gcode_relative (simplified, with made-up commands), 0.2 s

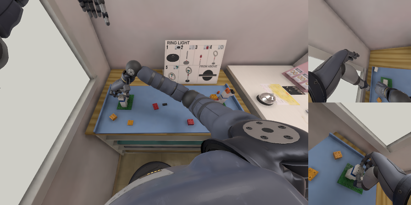R 561 -7 950, 0 0 -100, 43 90 0, 16, tips 17 25 107, 18 67 108, 6 45 63, -10 42 56, -22 42 51. L 649 -45 1311, 0 0 -100, -98 -18 0, 96, tips 15 12 123, 21 -106 124, 4 -106 125, -13 -107 122, -28 -104 102. Head -24 53. Camera 118 -29 1429, 55 -24 -80, -40 -92 0

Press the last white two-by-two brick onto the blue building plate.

T1 G91 G1 X0.5 Y-0.2 Z-0.6 A0.0 B0.0 C0.0 S0.9
